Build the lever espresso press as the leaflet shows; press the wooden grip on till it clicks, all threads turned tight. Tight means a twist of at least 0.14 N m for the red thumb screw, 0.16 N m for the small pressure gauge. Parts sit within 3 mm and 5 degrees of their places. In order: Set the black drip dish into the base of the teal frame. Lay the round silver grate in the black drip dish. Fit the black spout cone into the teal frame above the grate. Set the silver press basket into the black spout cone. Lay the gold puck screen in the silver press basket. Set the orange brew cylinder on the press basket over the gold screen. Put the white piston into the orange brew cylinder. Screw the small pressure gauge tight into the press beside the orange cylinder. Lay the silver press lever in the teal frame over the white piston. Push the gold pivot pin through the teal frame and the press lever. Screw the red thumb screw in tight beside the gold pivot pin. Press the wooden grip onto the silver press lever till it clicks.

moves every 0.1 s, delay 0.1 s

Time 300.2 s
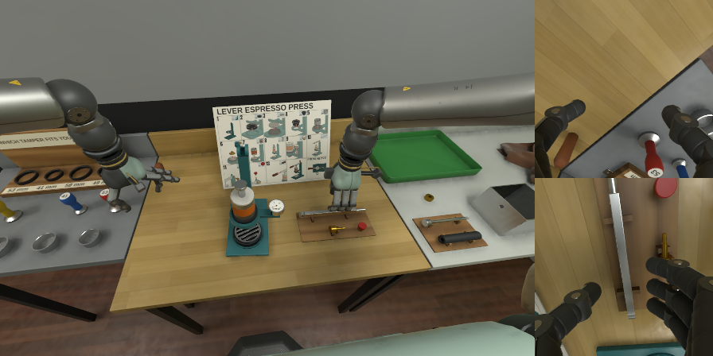C548 R556634348500600500506500400043t500469645i523529646m500530647r477530647e609529308 L412624339499600502431501427074t500547645i523398629m500455646r477399631e380523276

hold
hold
R500499499
hold
hold
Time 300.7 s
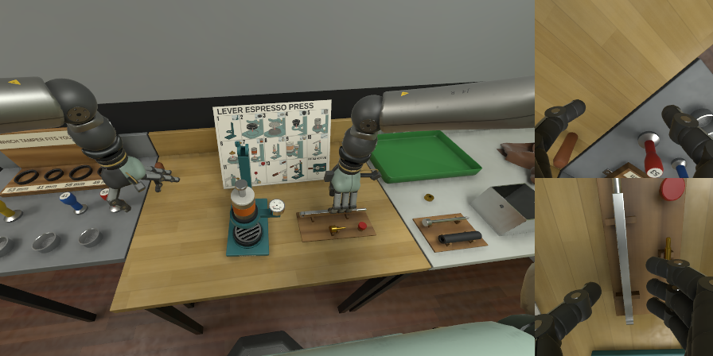C548 R556636348500600500509500400043t500469645i523529646m500530647r477530647e609531308 L412624339499600502431501427074t500547645i523398629m500455646r477399631e380523276

R499499499
R499500499
hold
hold
hold
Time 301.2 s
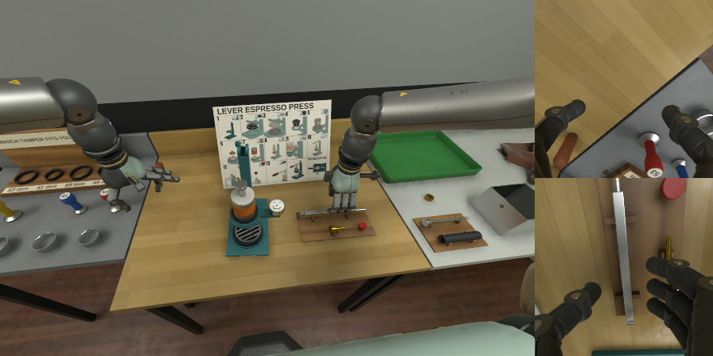C548 R556636348500600500509500400043t500469645i523529646m500530647r477530647e609531308 L412624339499600502431501427074t500547645i523398629m500455646r477399631e380523276

R502504499t500503500i500497500m500496500r500496500
R504510498500499500500t500505500i500495500m500495500r500494500e501513503
R505515498m500495500e503518503
R504518498t500506500i500495500m500494500r500494500
R502520498t500508500i500495500m500495500r500494500
